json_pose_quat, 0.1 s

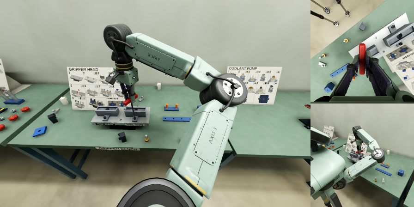R 624 127 236, 0 0 -100, 57 82 1, 15. Base. Head 1 41. Camera 240 2 538, 76 2 -65, 2 -100 0
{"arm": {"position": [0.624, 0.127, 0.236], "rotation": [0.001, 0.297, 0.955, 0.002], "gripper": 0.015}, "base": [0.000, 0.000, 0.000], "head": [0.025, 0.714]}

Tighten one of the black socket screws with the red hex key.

{"arm": {"rotation": [0.002, 0.062, 0.998, -0.002], "gripper": 0.000}}
